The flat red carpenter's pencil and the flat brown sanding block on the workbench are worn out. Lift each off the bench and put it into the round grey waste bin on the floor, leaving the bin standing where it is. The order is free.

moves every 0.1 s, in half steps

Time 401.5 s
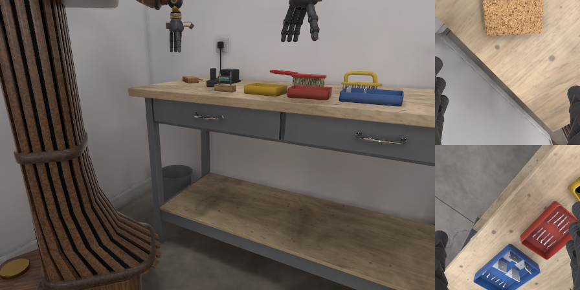C518 R564485489500600500474500597126t500425645i523574647m500574647r477574647e484450468 L445495654500600500526500403126t500576645i523426647m500426647r477426647e362415649

Lt500499500i500501500m500501500r500501500
R495502486504498498500 L500502500500494500500t500491500i500509500m500509500r500509500
R487506465509494495500 L502504501500486500500t500488500i500512500m500512500r500512500
R475512440513490490500 L503508500500476497500t500489500i500511500m500511500r500511500
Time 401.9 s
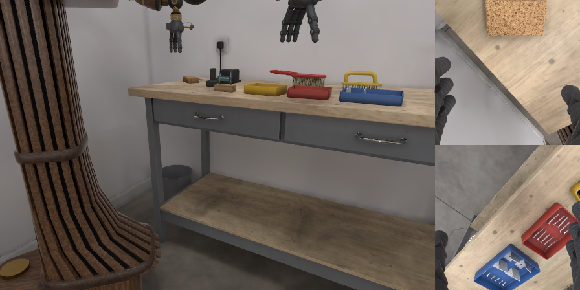C518 R562486485502600503472497596126t500425645i523574647m500574647r477574647e482454464 L445495655500600500531500405117t500569645i523434647m500434647r477434647e362418649

R467512421514486485500 L504512498500468497500t500491500i500511500m500511500r500511500
R461510419511486486500 L506514499500464500500t500493500i500511500m500511500r500511500
R461508429508486486500 L508514499498464499500t500494500i500504500m500504500r500504500
R467506444504486488500 L509516502500464497500t500494500i500504500m500504500r500504500
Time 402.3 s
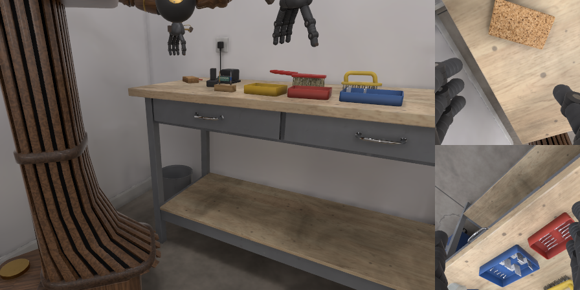C518 R554489467514598513460493592126t500425645i523574647m500574647r477574647e471467445 L447499655502600499557499418096t500559646i523445647m500445647r477445647e362428646

R475504460501490493500 L509518505501462498500t500499500i500501500m500501500r500501500
R486502476499494494500 L509518505500462500500t500493501i500507500m500507500r500507500
R495500491 L510518503500464500500t500499499i500502500m500502500r500502500
L512518501500464500500t500497500
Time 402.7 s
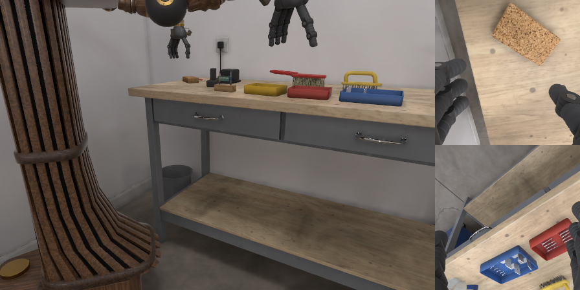C518 R551489463517598514456495590126t500425645i523574647m500574647r477574647e467470437 L449503655502600500579498438088t500555646i523449647m500449647r477449647e363437642

L512520501500464500500t500483499i500508500m500508500r500508500
L512520501500464500500t500499500i500499500m500499500r500499500
L512520501500464500500t500491500i500504500m500504500r500504500
L512520501500464500500t500506499i500495500m500495500r500495500
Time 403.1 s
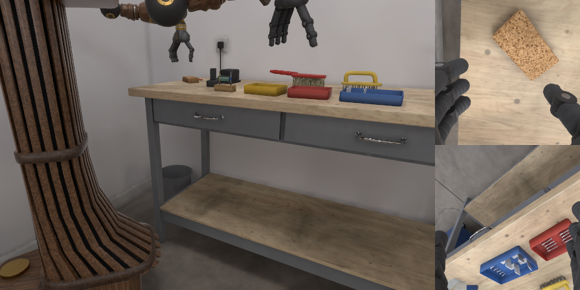C518 R551489463516598514456495590126t500425645i523574647m500574647r477574647e467470437 L452508656502600500593498463079t500548646i523452647m500452647r477452647e367447638

L513520500500462500500
L514520501500462500500
L514520501500464500500
L514520501499464502500
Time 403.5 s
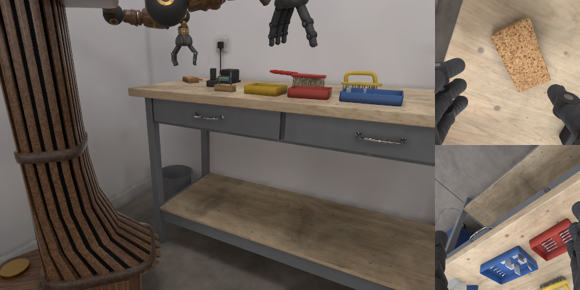C518 R551489463516598514456495590126t500425645i523574647m500574647r477574647e467470437 L455512656502600500600498491087t500553645i523448647m500448647r477448647e371454634

L516520502499464502500
L516522502500464500500
L514522501502464501500
L514520501502466501500
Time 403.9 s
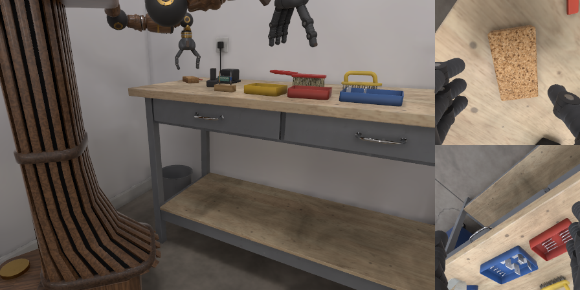C518 R551489463516598514456495590126t500425645i523574647m500574647r477574647e467470437 L459517657501600500598499519088t500553645i523448647m500448647r477448647e377460629

L513518500500470500500
L510514500500476500500
L508510499500482500500
L506506499502488501500
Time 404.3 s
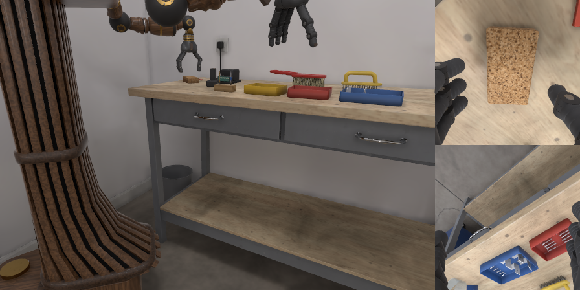C518 R551489463516598514456495590126t500425645i523574647m500574647r477574647e467470437 L461520657500600500594500535088t500553645i523448647m500448647r477448647e380463626

hold
hold
hold
hold
L499520504t500495500i500504500m500504500r500504500
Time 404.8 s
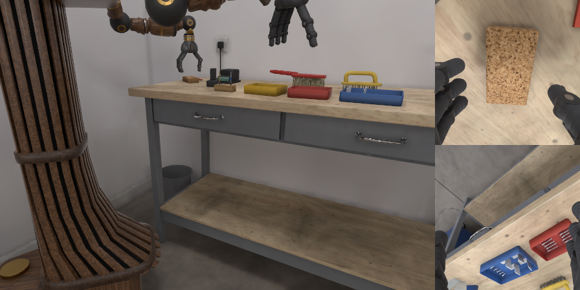C518 R551489463516598514456495590126t500425645i523574647m500574647r477574647e467470437 L461521657500600500593500537088t500553645i523448647m500448647r477448647e381464626

L501542506498498499500
L500548503
L502542501500500500500t500496500i500501500m500501500r500501500
L499532502t500484499i500506500m500506500r500506500
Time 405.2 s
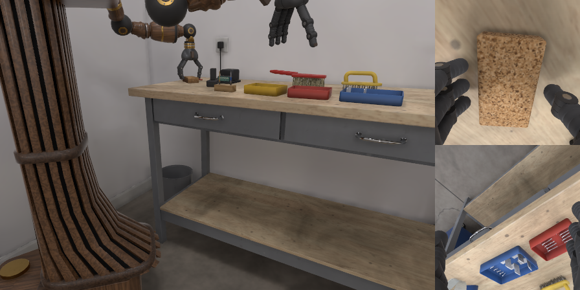C518 R551489463516598514456495590126t500425645i523574647m500574647r477574647e467470437 L462531657500600499593500538079t500548645i523451647m500451647r477451647e383467623

L498520499t500499501i500502500m500502500r500502500
L498510499t500486499i500509499m500509499r500509499
Lt500507500i500499500m500499500r500499500
hold
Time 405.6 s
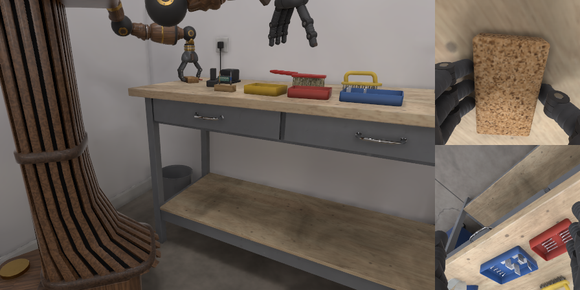C518 R551489463516598514456495590126t500425645i523574647m500574647r477574647e467470437 L461533657500600500593500537065t500540645i523457647m500457647r477457647e384468621

hold
hold
Lt500495500i500504500m500504500r500504500
Lt500495500
hold
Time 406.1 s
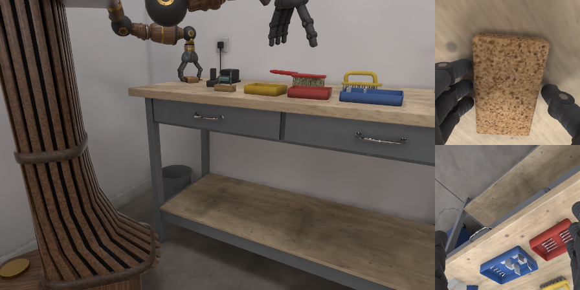C518 R551489463516598514456495590126t500425645i523574647m500574647r477574647e467470437 L461533657500600500593500538071t500545645i523456647m500456647r477456647e384468621

Lt500495500i500505500m500505500r500505500
Li500505500m500505500r500505500
Lt500495500i500505500m500505500r500505500
Lt500495500i500505500m500505500r500505500
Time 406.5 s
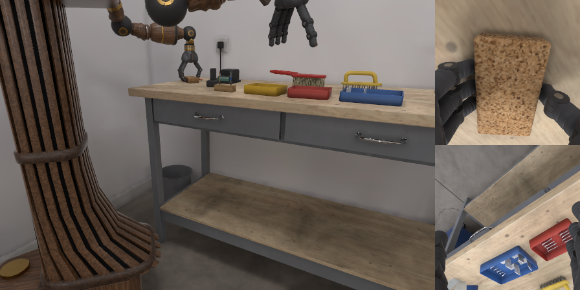C518 R551489463516598514456495590126t500425645i523574647m500574647r477574647e467470437 L461533657500600500593500538060t500540645i523462647m500462647r477462647e384468621

Lt500495500i500505500m500505500r500505500
Lt500499500i500501500m500501500r500501500
Lt500492499i500503499m500503499r500503499
Lt500484497i500507499m500507499r500507499
Lt500478495i500510498m500510498r500510498
L500496500i500510498m500510498r500510498
L500484500i500512498m500512498r500512498
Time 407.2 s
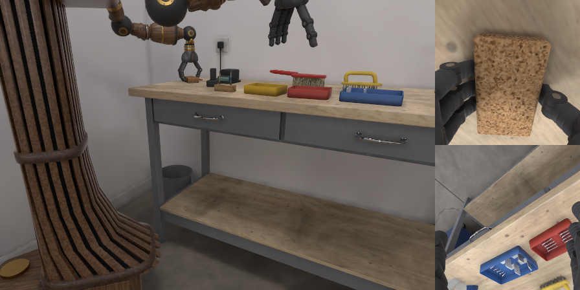C518 R551489463516598514456495590126t500425645i523574647m500574647r477574647e467470437 L461533657500600500593500538057t500538645i523463647m500463647r477463647e384468621

L499468502
L498450503
L495434506502500501500
L483420522508502503500
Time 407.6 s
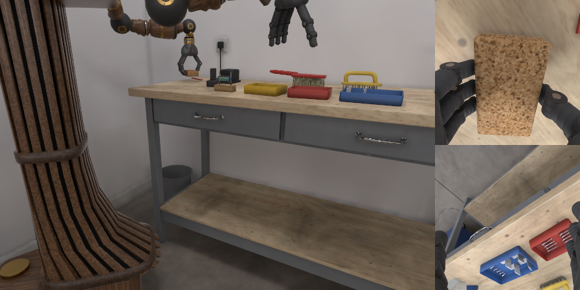C518 R551489463516598514456495590126t500425645i523574647m500574647r477574647e467470437 L461523658500600501593500537057t500538645i523463647m500463647r477463647e381464626

L469414537512504504500
L453428554518508506500
L442448569525510510500
L437470578528514509500
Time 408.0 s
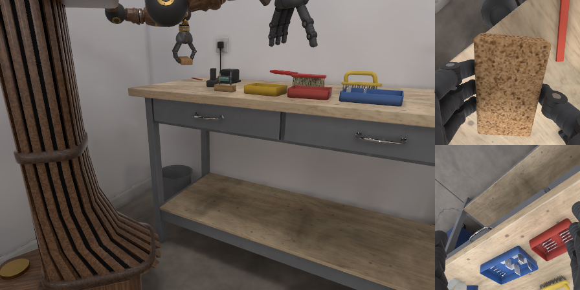C518 R551489463516598514456495590126t500425645i523574647m500574647r477574647e467470437 L451507670495599515595500532057t500538645i523463647m500463647r477463647e372451636

L437490580530518511500
L436512579528520509500
L437532578525524507500
L441550573523526503500
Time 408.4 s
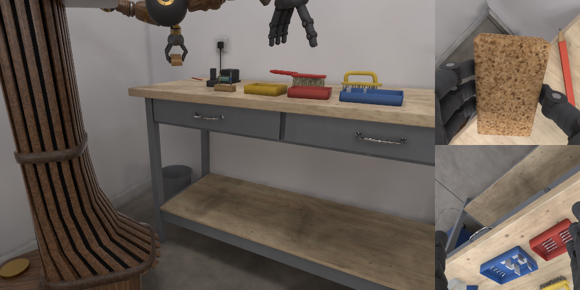C518 R551489463516598514456495590126t500425645i523574647m500574647r477574647e467470437 L439508686493594534598500519057t500538645i523463647m500463647r477463647e361437642

L446564567521526499500
L455578558516526492500
L463590547514526485500
L475598532512524479500
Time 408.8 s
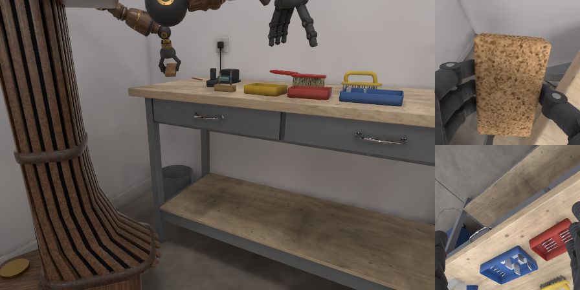C518 R551489463516598514456495590126t500425645i523574647m500574647r477574647e467470437 L428523701504588548600496499057t500538645i523463647m500463647r477463647e354438639

L486602517511522473500
L496596505509518472500
L504584495508512473500
L507566491509508479500
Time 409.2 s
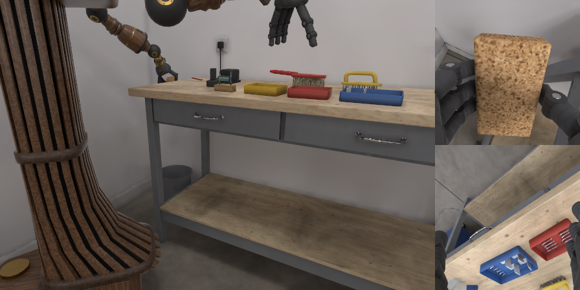C518 R551489463516598514456495590126t500425645i523574647m500574647r477574647e467470437 L426547705530580552595476481057t500538645i523463647m500463647r477463647e353453629

L509548489507506485500
L506526492
hold
L500500500501500498500
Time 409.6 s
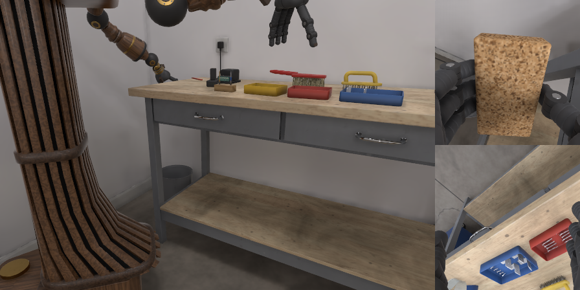C518 R551489463516598514456495590126t500425645i523574647m500574647r477574647e467470437 L427553704537576553593470478057t500538645i523463647m500463647r477463647e355459625

hold
hold
L501500498
R500502500 L501502498
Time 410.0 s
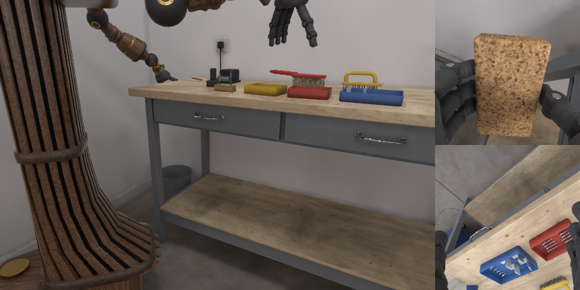C518 R551489463516598514456495590126t500425645i523574647m500574647r477574647e467470437 L427554704537576554593470478057t500538645i523463647m500463647r477463647e355459624

R500508500e502508501 L500508500e500508500
R498516499e503516500 L500514500e499516502
R500522500e503522500 L500520500e499522502
R500526500e503528500 L500526500e499528502
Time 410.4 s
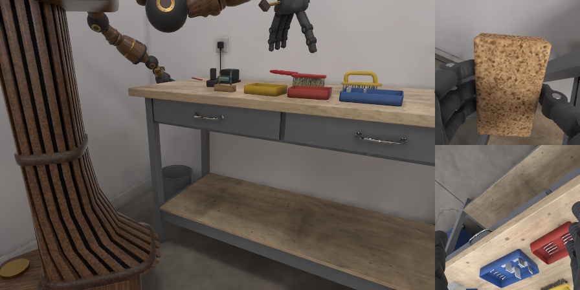C518 R551493463516598514456495590126t500425645i523574647m500574647r477574647e467473437 L427558704537576554593470478057t500538645i523463647m500463647r477463647e355463624

R500532500e503534500 L500534500e499534502
R498538499e500538500 L500538500e500540500
R498544499e500540500 L500542500e504542498
R500550500e497542500 L500548500e506548495
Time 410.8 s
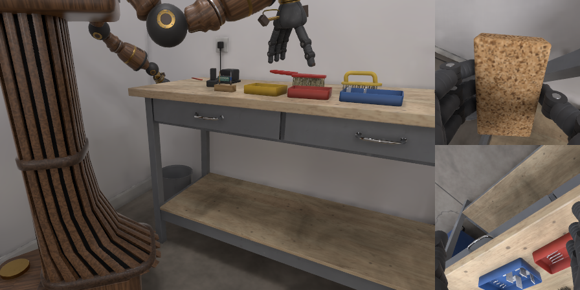C518 R551501463516598514456495590126t500425645i523574647m500574647r477574647e466482437 L427566704537576554593470478057t500538645i523463647m500463647r477463647e355472624

R500546500e499542502 L500546500e505546496
R500542500e500540500 L498542499e501542498
R500538500e502538501 L498538499e500538500
R498536499e502538501 L498538499e500538500
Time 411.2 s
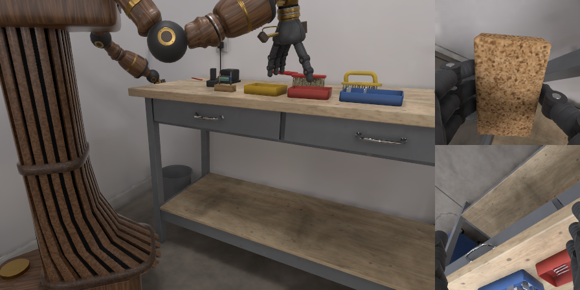C518 R551512463516598514456495590126t500425645i523574647m500574647r477574647e466491437 L428576704537575554593470478057t500538645i523463647m500463647r477463647e356481623

R498536499e501538498 L498538499e500540500
R500536500e503538500 L500536500e499538502
R500538500e502538501 L500538500e499538502
R500538500e502538501 L500538500e499538502
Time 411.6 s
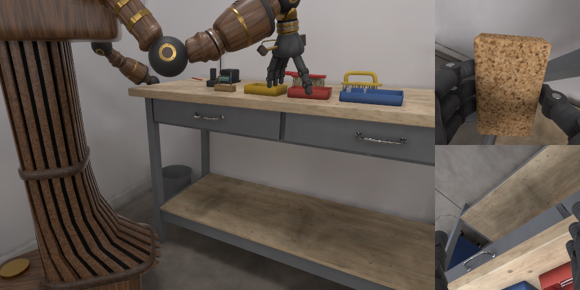C518 R551521463516598514456495590126t500425645i523574647m500574647r477574647e466499437 L427586704537576554593470478057t500538645i523463647m500463647r477463647e356490623

R498540499e500540500 L500538500e500540500
R498538499e500538500 L500538500e499538502
R500536500e503538500 L498536499e499538502
R500538500e502538501 L498540499e500540500
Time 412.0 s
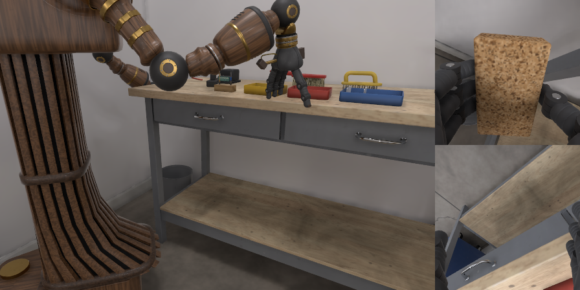C518 R551529463516598514456495590126t500425645i523574647m500574647r477574647e466508437 L427593703537576554593470478057t500538645i523463647m500463647r477463647e356499624

R500540500e500540500 L500540500e500540500
R500540500e502540501 L500538500e499540502
R500540500e500540500 L500540500e500540500
R498540499e500540500 L500540500e500540500
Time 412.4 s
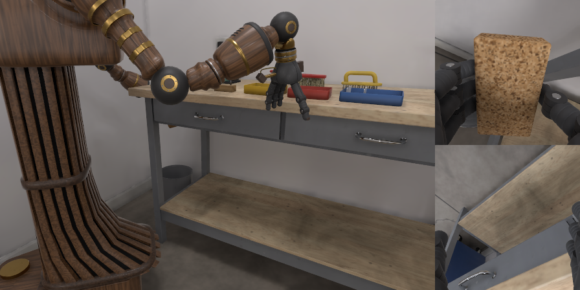C518 R551538463516598514456495590126t500425645i523574647m500574647r477574647e466517437 L427603704537576554593470478057t500538645i523463647m500463647r477463647e356508623

R498538499e500540500 L500538500e499538502
R500538500e502538501 L500536500e499538502
R500538500e502538501 L500536500e499538502
R500540500e500540500 L500540500e500540500
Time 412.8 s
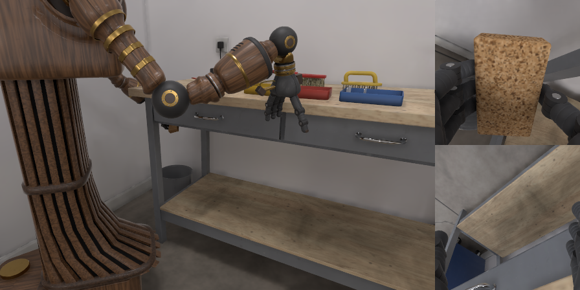C518 R551548463516598514456495590126t500425645i523574647m500574647r477574647e466526437 L428612704537576554593470478057t500538645i523463647m500463647r477463647e356517624

R498538499e500540500 L498540499e500540500
R498538499e500538500 L498538499e499538502
R500540500e502538501 L499538502e500538500
R500538500e502538501 L500538500e500538500
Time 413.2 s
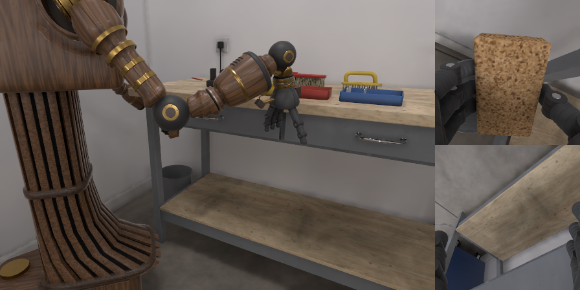C518 R551556463516598514456495590126t500425645i523574647m500574647r477574647e466535437 L427620704537576554593470478057t500538645i523463647m500463647r477463647e356526624

R500538500e502538501 L500538500e500540500
R500540500e500540500 L500540500e500540500
R498540499e500540500 L500540500e500540500
R498538499e502540501 L500538500e499538502
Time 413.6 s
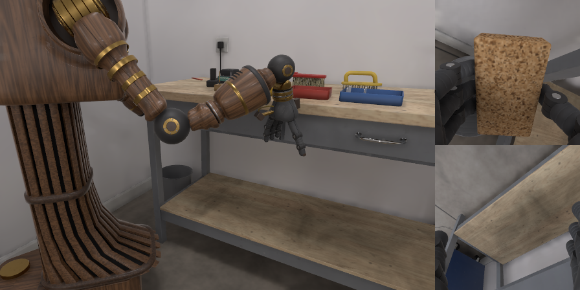C518 R551566463516598514456495590126t500425645i523574647m500574647r477574647e466544437 L427631704537576554593470478057t500538645i523463647m500463647r477463647e356535623

R500540500e502540501 L500538500e499540502
R500540500e502540501 L498540499e500540500
R500536500e502538501 L498538499e499538502
R500536500e502538501 L500538500e499538502
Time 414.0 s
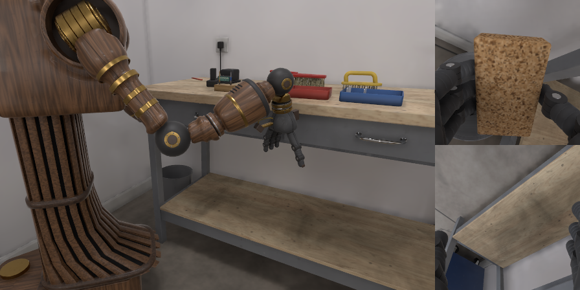C518 R551574463516598514456495590126t500425645i523574647m500574647r477574647e466553437 L427638703537576554593470478057t500538645i523463647m500463647r477463647e356544624

R498540499e500540500 L500540500e500540500
R498542499e500540500 L500540500e500540500
R500540500e502540501 L500538500e499538502
R500534500e504538501 L500534500e496536502
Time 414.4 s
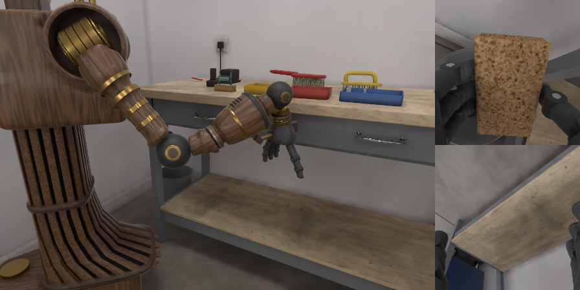C518 R551584463516598514456495590126t500425645i523574647m500574647r477574647e466562437 L427648704537576554593470478057t500538645i523463647m500463647r477463647e356553624

R499528502e504536501 L500528500e494532505
R500522500e504530501 L500522500e494524505
R500516500e503520500 L500516500e498518503
R498510499e500510500 L500508500e500510500
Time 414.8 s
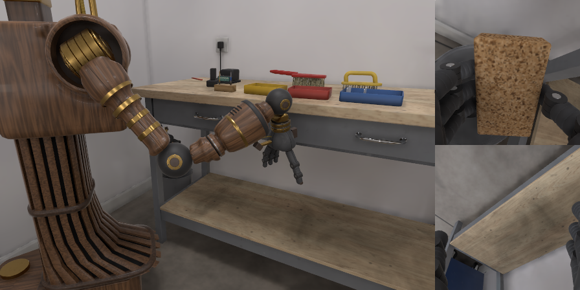C518 R551588463516598514456495590126t500425645i523574647m500574647r477574647e467569437 L427653704537576554593470478057t500538645i523463647m500463647r477463647e355559624

R498506499 L500504500
hold
hold
hold
R500502500 L500502500
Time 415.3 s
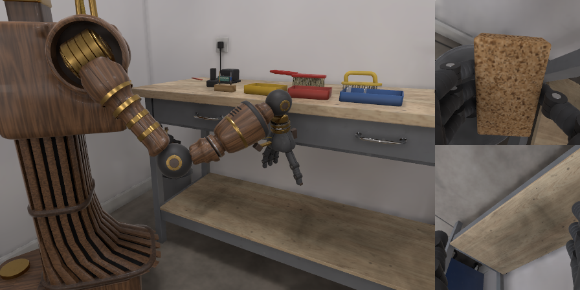C518 R551589463516598514456495590126t500425645i523574647m500574647r477574647e467570437 L427653704537576554593470478057t500538645i523463647m500463647r477463647e355559624

R500510500e502510501 L500508500e499510502
R500522500e502522501 L500520500e497522500
R500530500e502532501 L500532500e499532502
R500538500e502538501 L500540500e500540500
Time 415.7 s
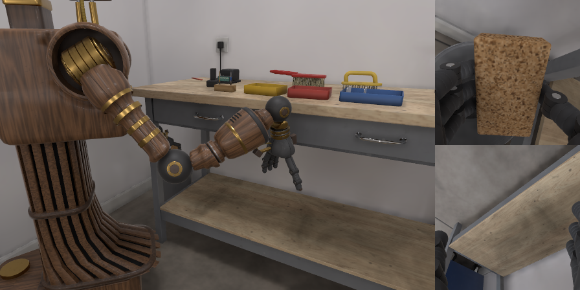C518 R551595463516598514456495590126t500425645i523574647m500574647r477574647e467574437 L427659704537576554593470478057t500538645i523463647m500463647r477463647e355564624

R500548500e499542502 L500548500e504546498
R500552500e497544500 L500552500e506550495
R500546500e498542499 L500546500e502544497
R498540499e500540500 L498540499e500540500
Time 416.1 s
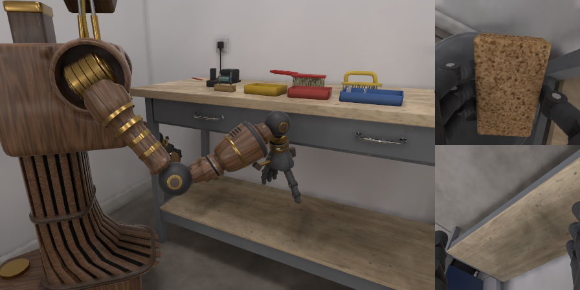C518 R551606463516598514456495590126t500425645i523574647m500574647r477574647e466584437 L428670704538575554593470478057t500538645i523463647m500463647r477463647e356575624

R498538499e500538500 L498538499e500538500
R500538500e502538501 L498536499e500538500
R500536500e502538501 L500534500e499536502
R500536500e502538501 L500538500e500538500
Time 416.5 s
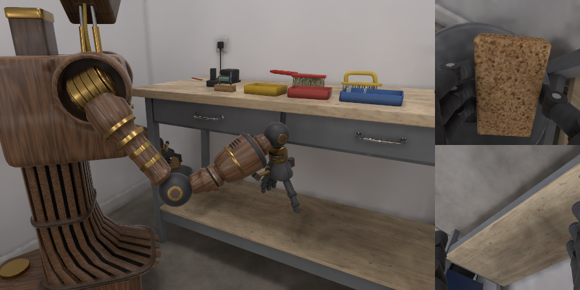C518 R551613463516598514456495590126t500425645i523574647m500574647r477574647e466592437 L427677704537575554593470478057t500538645i523463647m500463647r477463647e356583624

R500536500e502538501 L500538500e500538500
R500538500e502538501 L500538500e500538500
R500540500e500538500 L500538500e500540500
R498540499e500540500 L500540500e500540500
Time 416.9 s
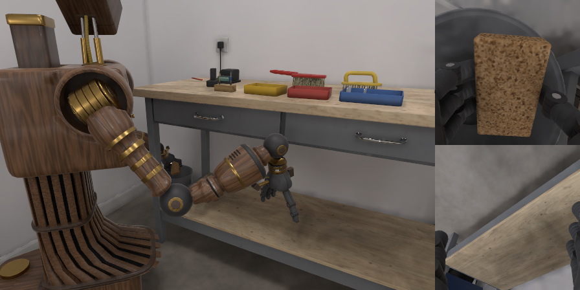C518 R551623463516598514456495590126t500425645i523574647m500574647r477574647e466601437 L427687704537576554593470478057t500538645i523463647m500463647r477463647e356592623

R497538500e502540501 L500538500e499538502
R500538500e502540501 L500538500e499538502
R500538500e502538501 L500538500e499538502
R500538500e502538501 L500538500e499538502
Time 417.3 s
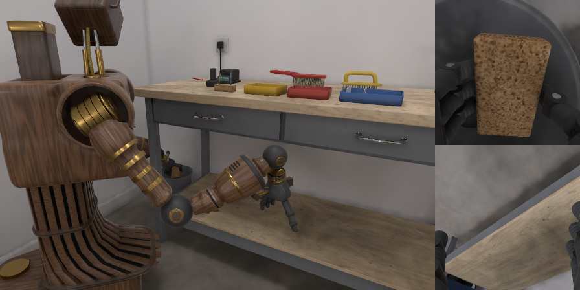C518 R551632463516598514456495590126t500425645i523574647m500574647r477574647e466610437 L428696704537576554593470478057t500538645i523463647m500463647r477463647e356601624

R500538500e500538500 L498538499e500540500
R500536500e503536500 L498536499e497536500
R498528499e504536501 L500528500e494530505
R498516499e506526499 L500516500e492520507
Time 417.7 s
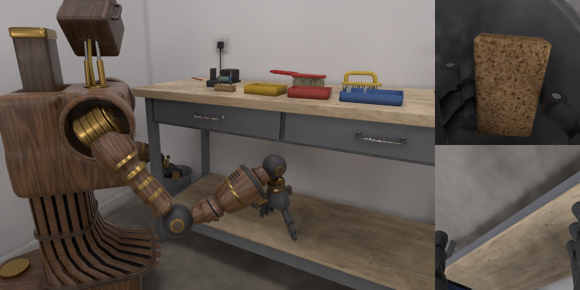C518 R551639463516598513456495590126t500425645i523574647m500574647r477574647e466619437 L427704704537576554593470478057t500538645i523463647m500463647r477463647e355609624

L500504500
R500500500
hold
hold
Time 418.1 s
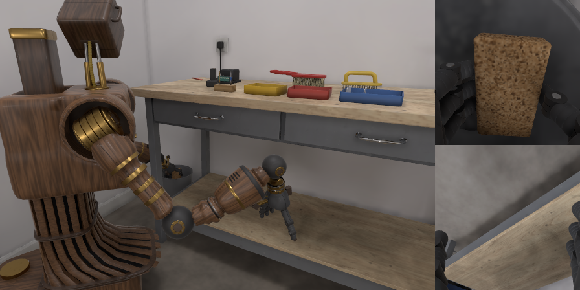C518 R551639463516598514456495590126t500425645i523574647m500574647r477574647e467620437 L427704704537576554593470478057t500538645i523463647m500463647r477463647e354610624

hold
Lt500485497i500508499m500508499r500508499
Lt500496500i500502500m500502500r500502500
Lt500501500i500499500m500499500r500499500
Lt500502500i500498500m500498500r500498500
Lt500503500i500497500m500497500r500497500
Lt500504500i500495500m500495500r500495500
Lt500510500i500490500m500490500r500490500
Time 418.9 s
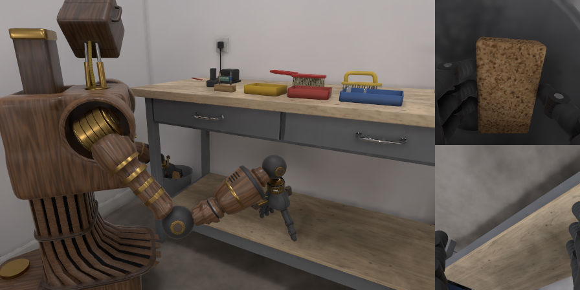C518 R551639463516598514456495590126t500425645i523574647m500574647r477574647e467620437 L427704704537576554593470478064t500541645i523460647m500460647r477460647e355610624

Li500492500m500492500r500492500
Lt500507500
Lt500503500
L499498502502502501500
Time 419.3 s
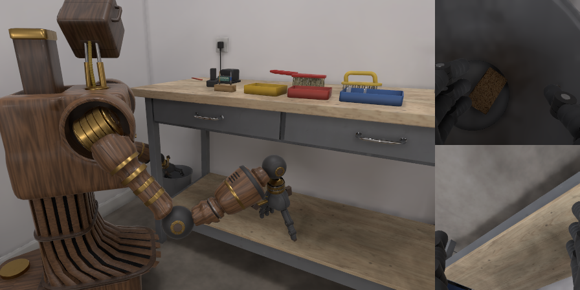C518 R551639463516598514456495590126t500425645i523574647m500574647r477574647e467620437 L427704704537576554593470478079t500549645i523453647m500453647r477453647e355610624

L499494504505506504500
L498488506505510506500
L497482510508514509500
L496480512511518511500
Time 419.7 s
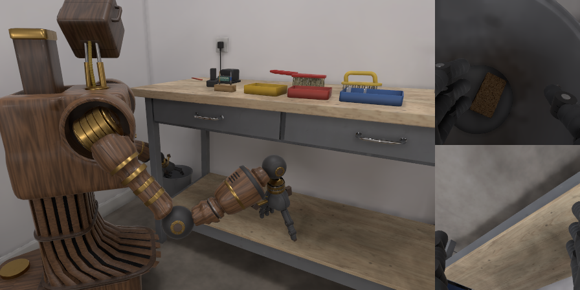C518 R551639463516598514456495590126t500425645i523574647m500574647r477574647e467620437 L427701705538575555592476470079t500549645i523453647m500452647r477452647e354608626

L497476513513522515500
L499472514515526517500
L497472513515526517500
L499470512515526517500
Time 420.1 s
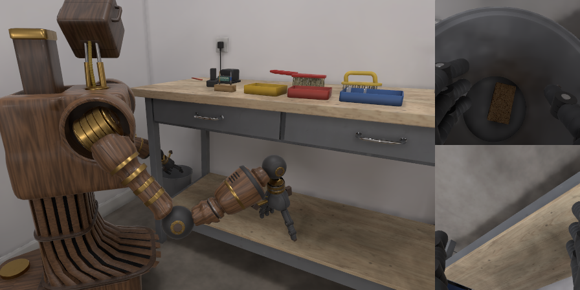C518 R551639463516598514456495590126t500425645i523574647m500574647r477574647e467620437 L426696708539574555588489453079t500549645i523452647m500452647r477452647e351603629

L500472510515528517500
L500474510515528517500
L504474508515526517500
L504474505516526518500
